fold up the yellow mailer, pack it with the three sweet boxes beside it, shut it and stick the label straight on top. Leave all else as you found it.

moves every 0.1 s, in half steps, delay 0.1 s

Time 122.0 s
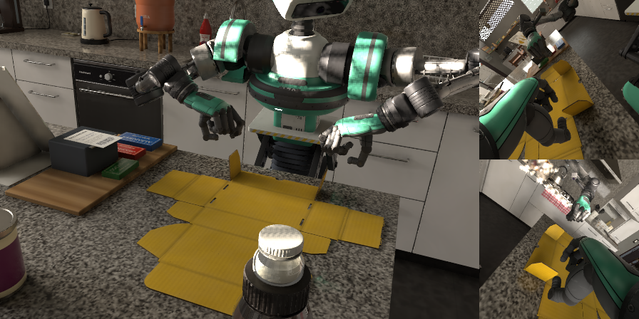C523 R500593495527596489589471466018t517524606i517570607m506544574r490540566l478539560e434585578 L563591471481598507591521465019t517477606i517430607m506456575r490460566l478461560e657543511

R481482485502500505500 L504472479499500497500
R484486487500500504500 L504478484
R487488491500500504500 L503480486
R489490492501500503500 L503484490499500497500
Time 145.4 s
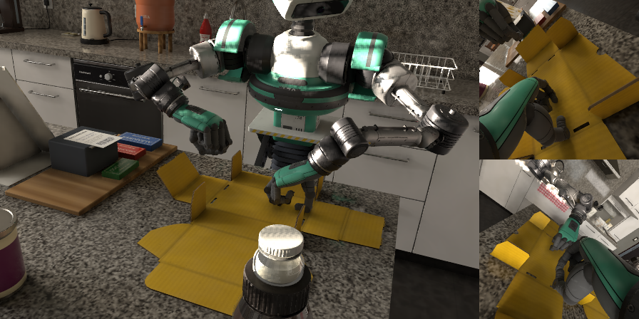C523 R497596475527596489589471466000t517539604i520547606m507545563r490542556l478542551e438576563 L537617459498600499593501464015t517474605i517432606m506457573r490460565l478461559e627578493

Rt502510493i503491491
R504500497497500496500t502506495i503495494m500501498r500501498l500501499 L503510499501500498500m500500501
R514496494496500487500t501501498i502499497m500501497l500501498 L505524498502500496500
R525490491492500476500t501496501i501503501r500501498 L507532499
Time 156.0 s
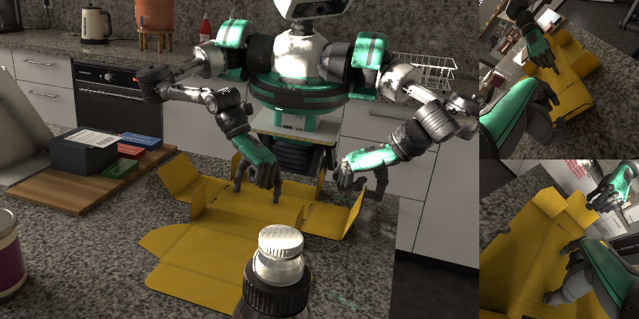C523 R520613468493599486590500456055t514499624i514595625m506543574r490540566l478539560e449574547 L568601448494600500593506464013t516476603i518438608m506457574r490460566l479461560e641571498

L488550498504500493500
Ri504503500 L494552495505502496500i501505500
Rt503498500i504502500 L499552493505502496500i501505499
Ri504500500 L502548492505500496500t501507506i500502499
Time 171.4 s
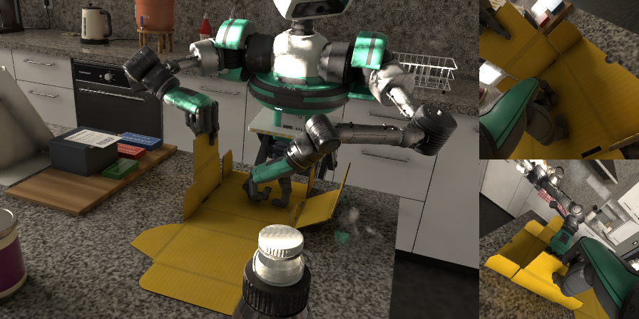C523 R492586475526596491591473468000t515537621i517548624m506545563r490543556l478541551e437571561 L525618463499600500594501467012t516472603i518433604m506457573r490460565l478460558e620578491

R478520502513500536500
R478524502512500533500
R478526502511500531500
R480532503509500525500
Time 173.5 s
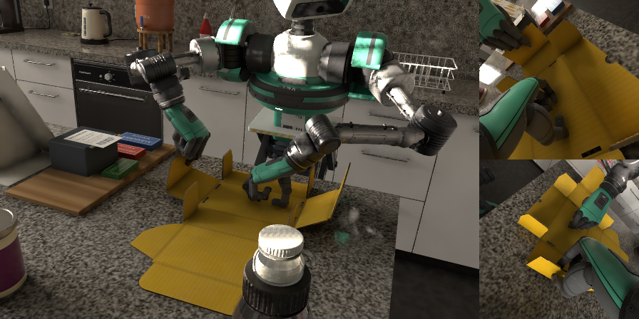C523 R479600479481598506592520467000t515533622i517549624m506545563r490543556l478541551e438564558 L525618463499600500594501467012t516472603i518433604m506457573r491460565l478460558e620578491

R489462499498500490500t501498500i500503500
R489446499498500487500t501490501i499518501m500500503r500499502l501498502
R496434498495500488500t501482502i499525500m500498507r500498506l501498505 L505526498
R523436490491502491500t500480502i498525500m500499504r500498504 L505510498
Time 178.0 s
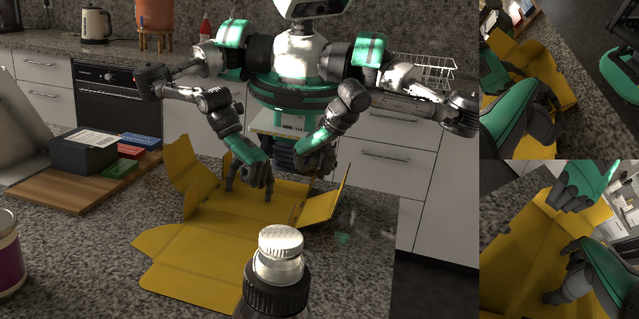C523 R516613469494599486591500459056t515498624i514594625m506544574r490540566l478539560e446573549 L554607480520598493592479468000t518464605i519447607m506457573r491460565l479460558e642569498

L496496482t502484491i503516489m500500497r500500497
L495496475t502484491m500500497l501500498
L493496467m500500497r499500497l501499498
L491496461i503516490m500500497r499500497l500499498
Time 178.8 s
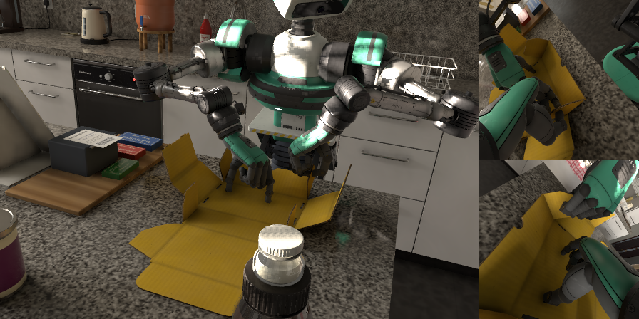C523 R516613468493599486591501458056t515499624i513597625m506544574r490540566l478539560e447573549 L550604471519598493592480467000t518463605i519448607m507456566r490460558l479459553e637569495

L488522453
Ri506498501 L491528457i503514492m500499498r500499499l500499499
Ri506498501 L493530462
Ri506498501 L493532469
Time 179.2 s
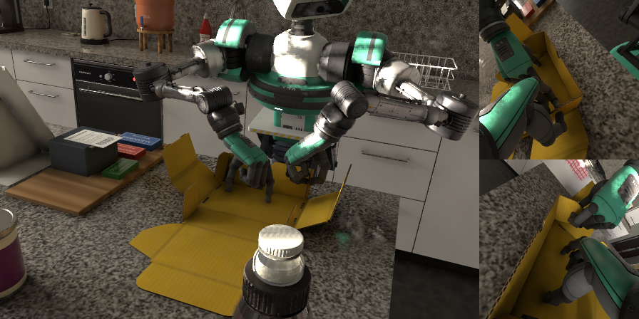C523 R516613468493599486591501458056t515499624i514597625m506544574r490540566l478539560e447573549 L547606464520598493592479468000t517465606i520450605m507456563r490459557l478458552e631569492

Rt500499499i507498501 L495532475t503482490i502512494r499499499l500500499
Ri507497501 L498528483
L499524488
Rt499500500
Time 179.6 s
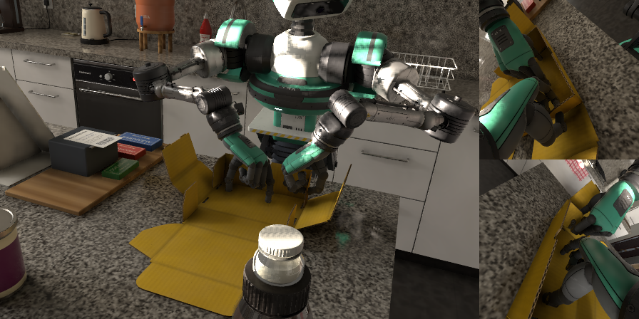C523 R516613468493599486591500458057t516498624i515597625m506544574r490540566l478539560e446573549 L545609460520598493593479468000t517465606i520450605m507455563r490458556l478458551e628570491

Ri506496502
Rt498500501
hold
Lt503486492i501508496r500499500
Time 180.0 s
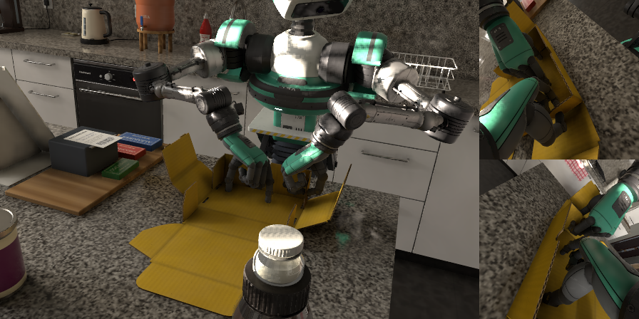C523 R515613468493599486591500458057t516498624i515596625m506544574r490540566l478539560e446573549 L545610459520598493593479468000t517465606i520450605m507455563r489458556l478458551e628571491

Ri505496501 L506508501t501495498i500503499
Ri505495501 L506502505t500501500i500500501r500501500
Rt499501500i503496501 L508498506t500502500i500499500r500501500
Rt500506501i501493501m500500499r500500499l501500499 L508494506t500502500i500498500
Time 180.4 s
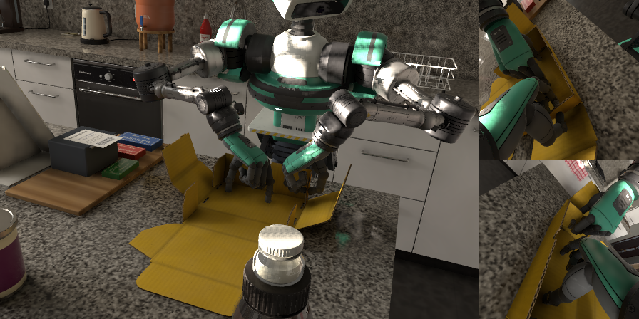C523 R516613468493599486591500458057t515498624i515596625m506544574r490540566l478539560e446573549 L546609460520598493592479468000t517466606i520450605m507455562r490458556l478458551e629570491

Rt500509501i500491501m500500497r500500497l501500497 L507490508t500502500i500497500
Rt501508501i501492501 L506488510t500506501i499492501m500500502r500500501l500501501
Rm500500497r500500497 L507488513t499510500i498485502m500501506r500501504
Rt501506501i502494502m500500497r500500497l500500498 L508488515t500508501i498486502l501502505
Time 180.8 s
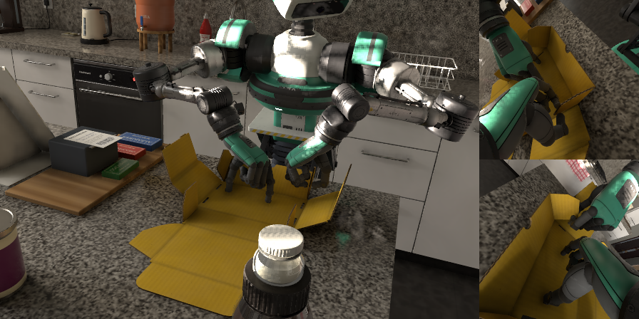C523 R516613468493599486591501459057t513498624i513596625m506544572r490540563l479539557e447573549 L548606463520598493592479468006t517471607i519444606m507456564r490458556l478459551e631570492

Rm500500497l500500498 L507488517t500502499m500500506r500501507l501501504
Rt501504500i502496501r500501498l500501498 L507482517500502500500i499496501m500500506l501502504
Rt502506500i503493501 L504460509496502503500r500500504l501502503e512480502
Rt502511501i503488501m500500498 L501442503494502503500r500500502l501501503e507472499
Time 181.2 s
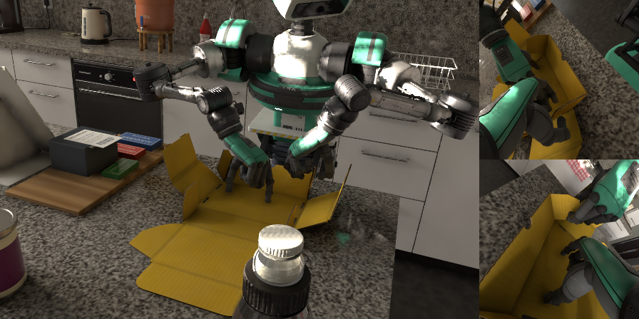C523 R516613468493599486591501459056t513499624i512596625m506544568r491540560l479540555e447573549 L550602468520598492592479468016t517475606i518432608m507456572r490460563l478461556e634569493

Rm500500497r499501498l500501498 L499442497492502503500m500500501r500500502
Rt502508501i503491502 L500454496495500502500
Rt502505501i503494502m500501498 L500476496497500501500l500499501
Rt502503500i503495501m500501500r500501500l500499500 L497494496
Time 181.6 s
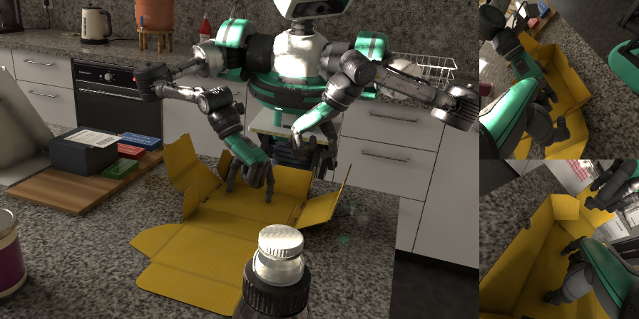C523 R516613468493599486591501459054t514500625i512595625m506544566r490541558l478541553e447573549 L550591468518597486592479468016t517475606i517432608m507456574r490460566l479462558e635564493

Rt501502500i502496501m500500502r500500502l501499501
Rt501501500i502497501m500499503r500500503l501499502 Ll500500501
Rt501500500m500499504r500499503l501499503
Ri503498501m500500503r500499503
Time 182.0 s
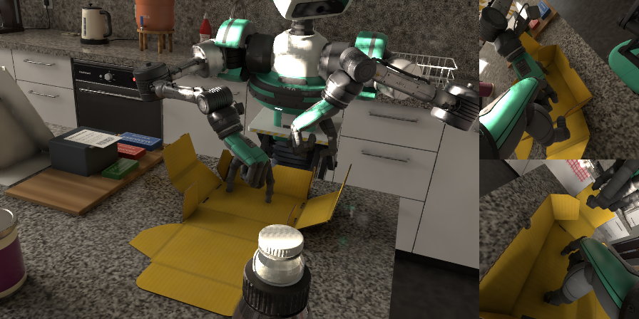C523 R516613468493599486591501459054t513500624i512596625m506544568r490541560l479540554e447573549 L549590468518597486592479468016t517475606i517432608m507456574r490460566l478461559e635563493

Rm500500503l500500502 L499504493
Rr500500502l500500502 L498504490
Rt502499500m500500502
L499504493
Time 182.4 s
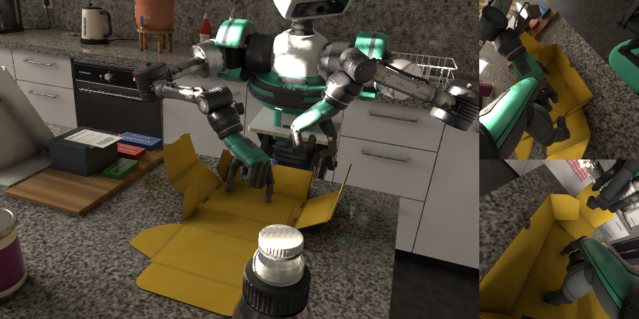C523 R516613468493599486591501459054t514500624i513596625m506543571r490541563l479540557e447573549 L549590467518597486592479468016t517475606i517432608m507456574r490460566l478461560e634563493

Rm500500502r500500501
Ri502499500l500500501
Lt500500501
Lt501503505i499495507m499500506
Lt501513514i500483515m498496523
Lt500526517i504471516m498474544
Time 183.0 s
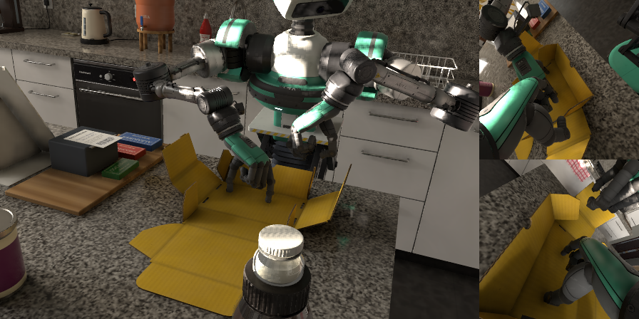C523 R516613468493599486591501459055t514500624i513596624m506543573r490541564l478539558e447573549 L549591467518597486592479468017t517475607i517430610m506457575r490460566l478461560e634564493

Lt499531512i506470509m501449545
Lt500524504i505485502m501442527
Lt498512499i504493499m501464509
Lt498505498i502497499m501482499
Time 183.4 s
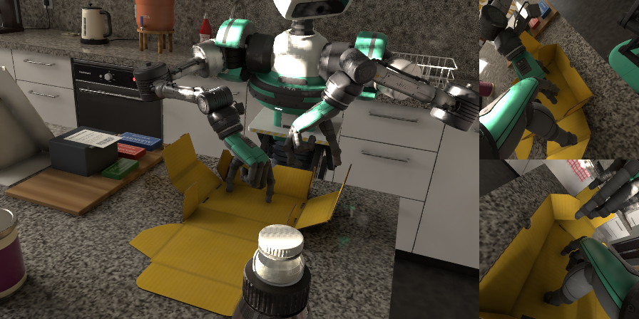C523 R516613468493599486591501459055t514500624i512596624m506543573r490541564l478540559e447573549 L549591467518597486592479468088t517507624i522397625m506412626r490460566l478461560e634564493

hold
Lm500496499
R496528500 L499502493t500492502i500508502m500503500
R498510499506504505500 L496500482t500485502i500514502m500509500
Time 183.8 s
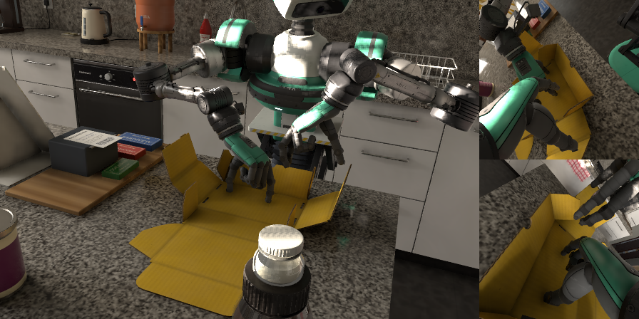C523 R516613468493599486591501459055t514500624i512596624m506543573r490541564l478540559e447573549 L549591467518597486592479468096t515512623i524394624m507394625r490460566l478461560e634564493

R501494503r500500501 L491496470497502501500t500482501i500516501m500512500
R508492515504502505500 L486494457496502503500i500511500m500512500
R511492526t500499500i502499501m500500501r500500501l501500501 L483490451494502503500t500490500i500510500m500512500
R507496522 L482488448493502505500t500488500i500511500m500512500
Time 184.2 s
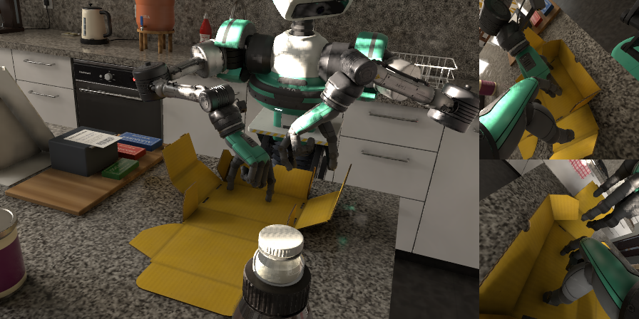C523 R517612470491599489591503458055t515500624i514595625m506543573r490541565l478540559e446572549 L548590461517597485592479468071t515494624i524411626m506406625r490460566l478461560e631563491

L480488442491502504500t500485500i500511500m500512500
L480490438492502503500i500511500m500512500
L480492438494502503500t500492500i500505500m500512500
L481490441493502505500t500499500i500506500m500505500
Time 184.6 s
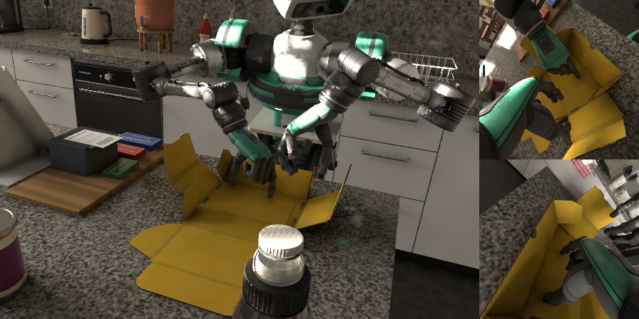C523 R517612472490599489591504458056t515499624i515595626m506543574r490541566l479539559e446571550 L543587448513597480592480467042t515480624i524424626m506421625r490460566l478461560e624562488

L480488442491504504500t500498500m500505500e464484490
L482488443492504503500t500498499i500504499m500502499l501500499
L483492446492502503500t500489497i499507498m500506498r500500498l501499498
L484502453494502503500t500499500i500502500m500501500r501500500l501500500
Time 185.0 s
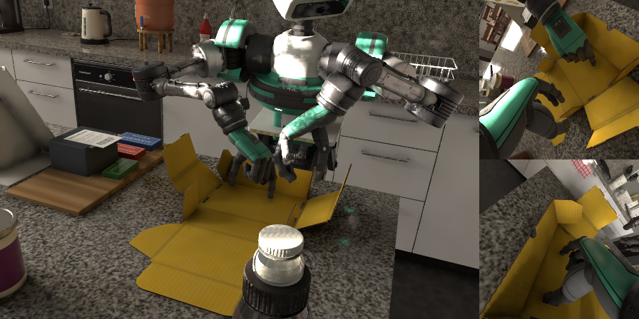C523 R517612472490599489591504458056t515499624i515595626m506543574r490541566l479539559e446572549 L539585435510596475592482466032t515477624i524430626m506429625r490460566l479461560e615559486

L489514465494502503500t500494499i500503499m500503499r500500499l500500499
L494526481t500505502i501497501m500499501r500500501l500500501
L499532493t500504501m500499501l500500501
L500530500i500497501
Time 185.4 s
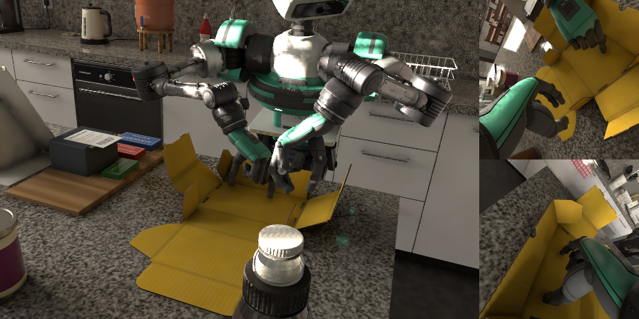C523 R517612472490599489591504458056t515499624i515595626m506543574r490541566l479539559e446572549 L536588427508596472592482466024t515471623i523433624m506432624r490460565l479461559e609559485

L502522501
L500512500
L500504500
hold
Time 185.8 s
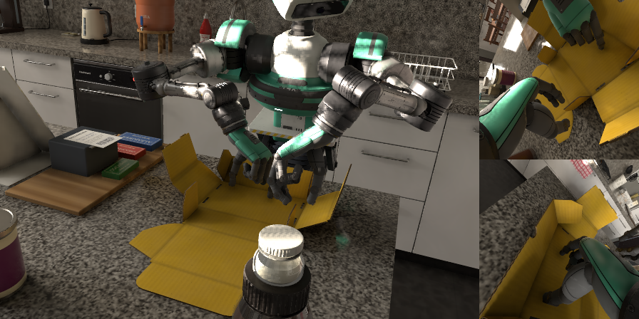C523 R517612472490599489591504458056t515499624i515595626m506543574r490541566l479539559e446572549 L536593427508596471592482466031t515476624i524431625m506430625r490460566l479461560e610562486

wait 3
L501498503
L502496505
hold
L501500503
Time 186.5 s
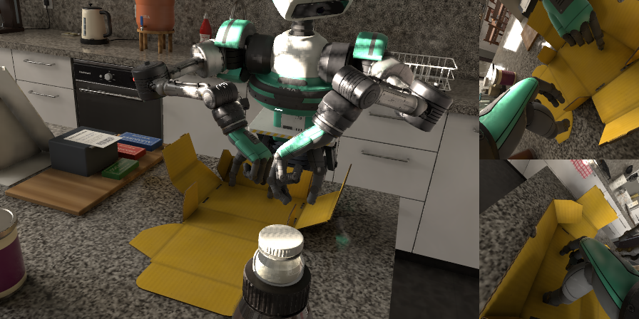C523 R517612472490599489591504458056t515499624i515595626m506543574r490541566l479539559e446572549 L536592427508595471592482466031t515476624i524431625m506430625r490460566l479461560e611562486

hold
hold
R501504503 L497510501
R501510503 L497522501
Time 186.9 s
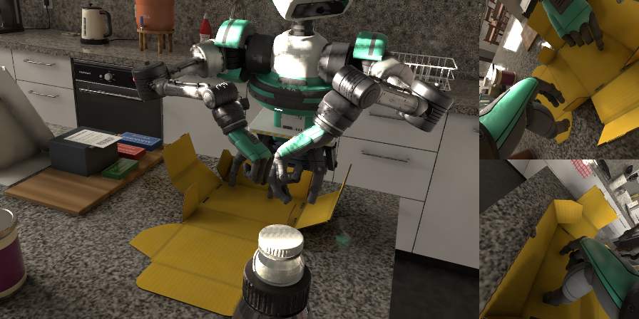C523 R517612472490599489591504458056t515499624i515595626m506543574r490541566l479539559e446572549 L536592428508596471592482466031t515476624i524431625m506430625r490460566l479461560e611562486

R500514500 L497528501
R499516502 L500526500
R497522501 L498528499
R498526499 L498528499
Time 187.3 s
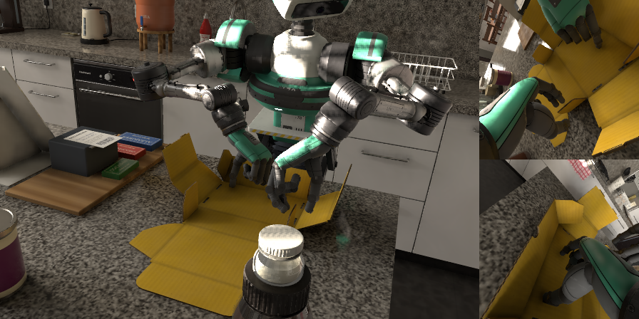C523 R518613473492599488591502458056t515499624i514595625m506543574r490541566l479539559e445573550 L536598428508595471592482466031t515476624i524431625m506430625r490460566l479461560e611564486

R498528499 L498526499
R498532499 L500522496
R498532499505502507500 L498514495
Le501494498
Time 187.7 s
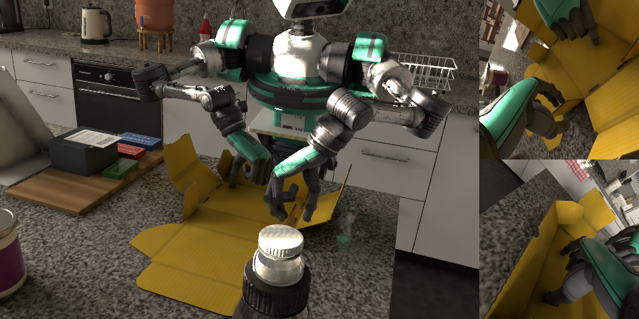C523 R518613473494599487591500458056t515498624i514594625m506543574r490541566l479539559e445573551 L536603429508595471592482466031t515476624i524431625m506430625r490460566l479461560e611567486

Ri502501500
hold
Ri503501500 Lt501493500i498507500m498492500
Lt502484499i498512497m498490501
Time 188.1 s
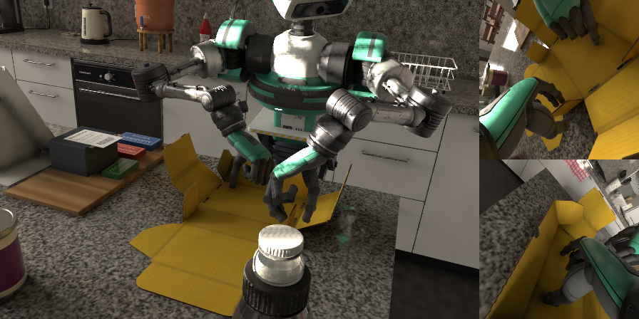C523 R518613473494599486590500457056t515498624i514594625m506543574r490541566l479539559e445574551 L535603429508595471592482466031t515476624i523431625m506430625r490460566l479461560e612566486

Ri503502501 Lt502483498i499513496m498486502
Lt502483498i499513496m499486502
Lt501490498i499512495m500486501
Rt501500501i503502500 Lt501490498i499512494m500486500
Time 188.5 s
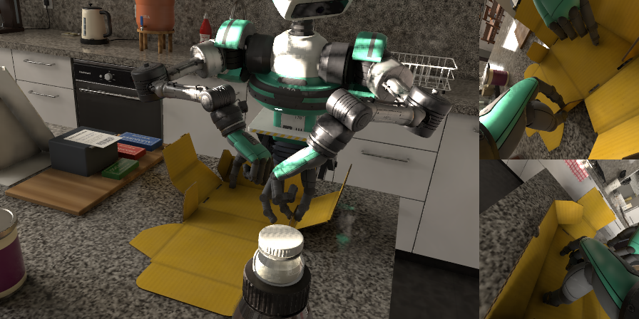C523 R518613473494599486590500457056t515499624i514594626m506543574r490541566l479539559e445574551 L535603429508595471592482466016t517459623i522444622m504413628r490460566l479461560e612566486

Lt501485495m500486499
Lt501480492m500486498
Ri504503500 Lt501478491m500486498
Lt500478490i498511495m500487497
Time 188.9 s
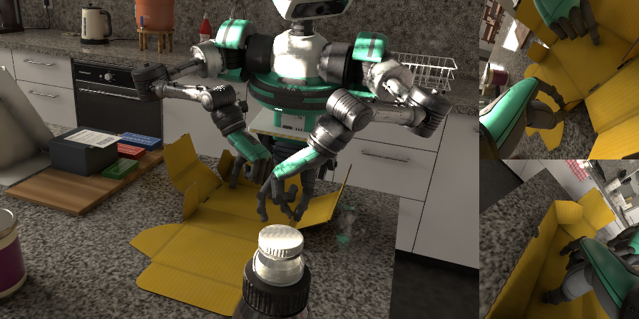C523 R518613473493599486590500457055t515499625i514594626m506543574r490541566l479539559e445573551 L535603429508595471592482466022t517457624i523444622m504396626r490460566l479461560e612566486

Lt499479491
Rt500500499
hold
Ri503503499 L502504496
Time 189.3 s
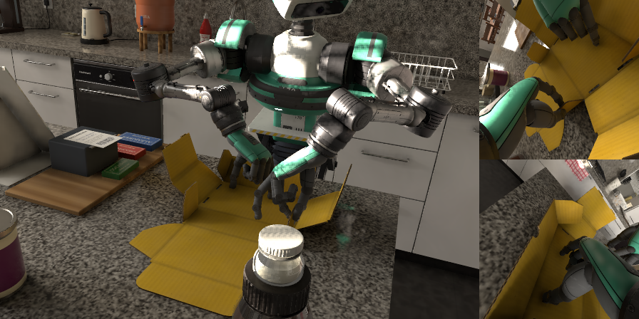C523 R518613473493599486590500457055t515499625i515595626m506543574r490541566l479539559e445573551 L535603429508595471592482466026t516455623i522443622m504385624r490460566l479461560e612566486

L504502502
Rt500499500 L505500512
L506500519503500499500
L509500523504500497500
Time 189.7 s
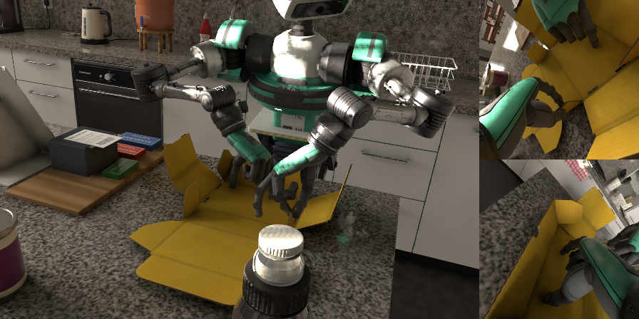C523 R518613472493599487590500457056t515498624i515595625m506543574r490541566l479539559e445573551 L536602431508595471592482466026t515455623i521442622m504385624r490460566l479461560e613566486

Ri503503501 L510502528
L511504531504502497500
L512508533
L512514533505500496500
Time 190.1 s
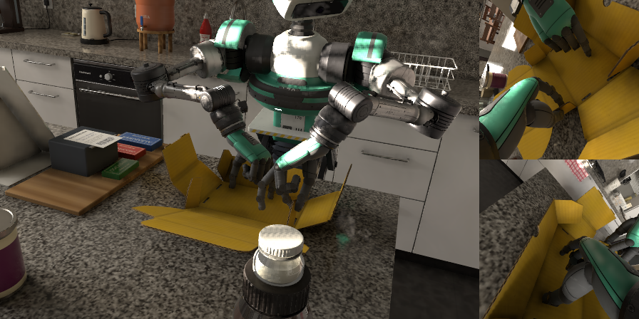C523 R518613472494599486590500457056t515498624i515595626m506543574r490541566l479539559e445573551 L538601436509596472592482466026t512455623i521442623m504385624r490460566l479461560e618567487

L513518532
L513522532
Rt500501500 L513524527505502498500
L510526523506502497500
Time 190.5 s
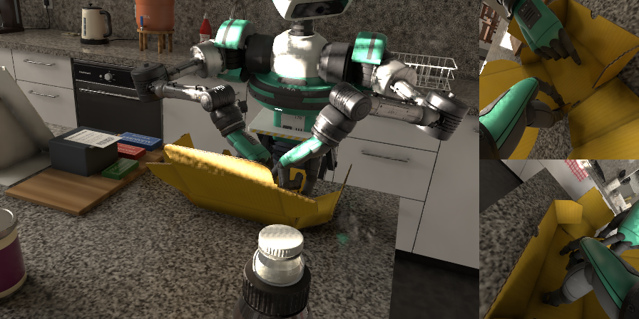C523 R518613473494599486590500457056t515498624i515595626m506543574r490541566l479539559e445574551 L540603443510596473592481467026t512455623i521442623m504385624r490460566l479461560e623568489

L508524520
L505524516
L503520511504500497500
Rt500501501 L503518506t503497498
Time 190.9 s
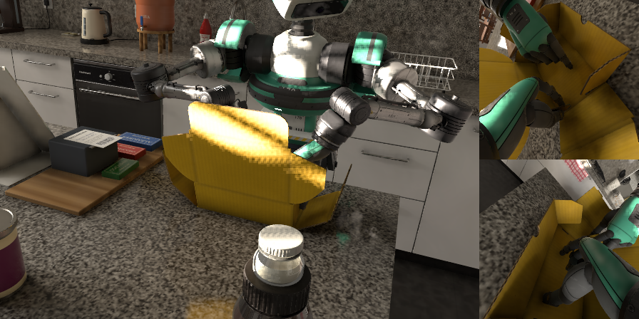C523 R517613473494599486590500457056t515498624i515595626m506543574r490541566l479539559e445574551 L542606447511596474592480467026t511455623i521442623m504385624r490460565l479461560e626570490

L503516504t504501499
Lt505504500
Lt506500499i499507497
Lt507491497r500500502
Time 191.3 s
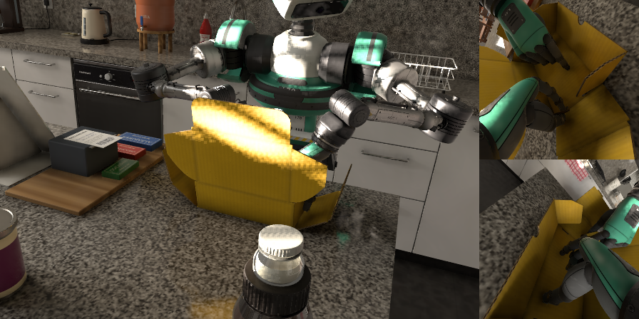C523 R518613473493599486590500457056t515499625i515595626m506543574r490541566l479539559e445573551 L542608448512596475592480467030t512464624i521451619m504385624r490460565l479461560e627570491

Ri502503499 Lt506488496i500501500r500500501
hold
hold
Rt500501500 L496508503
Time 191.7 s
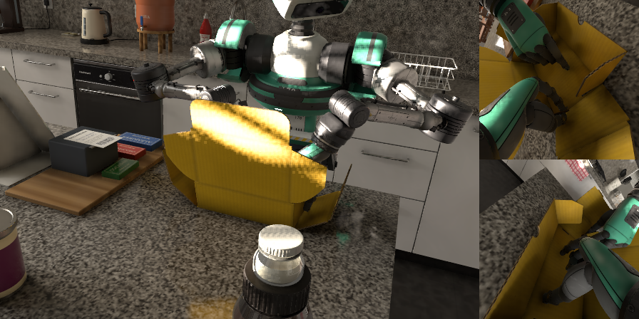C523 R518613473493599487590500457056t515498625i515595625m506543574r490541566l479539559e445573551 L542608448512596475592480466030t514463624i521451619m504385624r490460566l479461560e627570491

Rt500501499 L495510506
L496512507
L497510505
Ri503503501 L498512504
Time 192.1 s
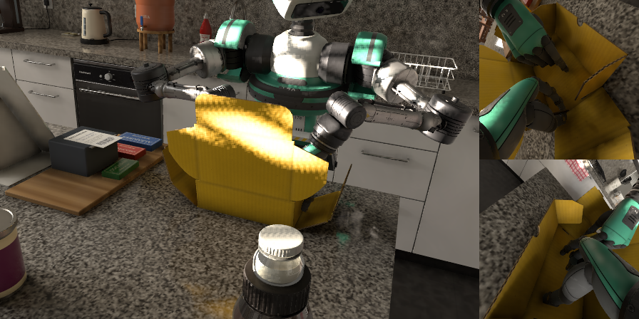C523 R518613473493599487590500457057t515498624i515596625m506543574r490541566l479539559e445573551 L541609449512596475592479466030t515463624i521450620m504385624r490460566l479461560e627571491

L501514503
L502518501i500504498
Rt501501501 L503520499
L503526499
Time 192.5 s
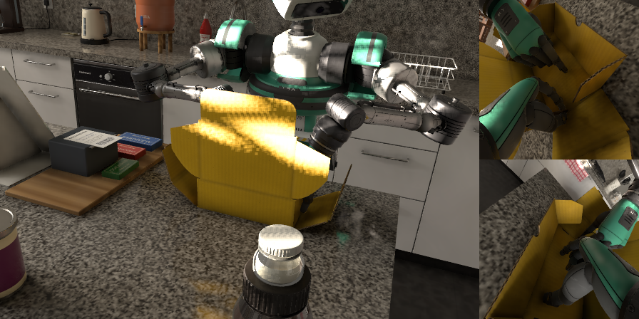C523 R517613473494599486590500457056t515499624i515596626m506543574r490541566l479539559e445574551 L541610450511596475592480467030t515462624i521449620m504385624r490460566l479461560e627572491

R501528498 L501530498e502500501
R499506497 L501532498m501500502
R499480497e505476487 L502534496m502501502
R499448497t500499500i503500500 Lm503502503
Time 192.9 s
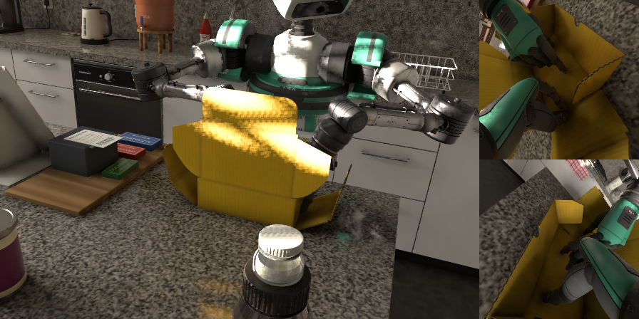C523 R517613473492599488590502457056t515499625i517598626m506543574r490541566l479539559e445573551 L541611450508596475593483466030t516463624i521449620m503387624r490460566l479461560e628571491

R495426502i499498500 Lm503502503
R492416507i497497500 Lm504503503
R488414510
R489428508
